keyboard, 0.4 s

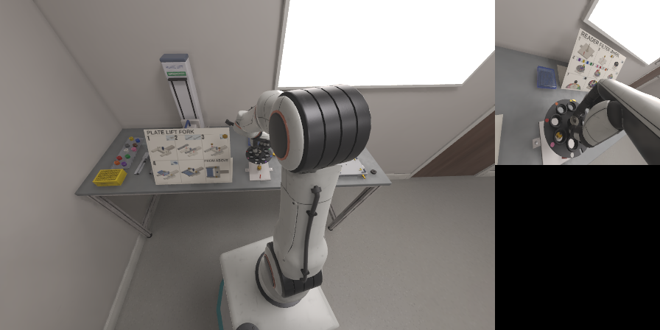R 64 616 631, -1 100 2, 64 -1 77, 8, tips 19 46 176, 22 86 178, 9 64 89, -14 61 79, -31 59 72. Base. Camera 767, 0 76 65, 100 0 0

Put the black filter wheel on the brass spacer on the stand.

> d7 f29 s9 e2 x8
